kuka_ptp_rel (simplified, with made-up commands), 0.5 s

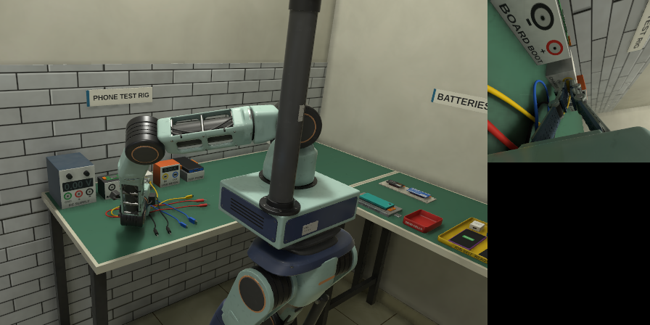R joints -60 96 -32 83 -81 55 83, 636 91 47, 83 -56 -5, 6 0 100, 7. Torso joints 398. Base. Camera -620 714 657, 71 -61 -34, -63 -77 8

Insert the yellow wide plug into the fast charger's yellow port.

PTP_REL {A1 0.34, A2 0.24, A3 -0.18, A4 -0.70, A5 0.04, A6 0.19, A7 -0.72}
GRIP(0.0)
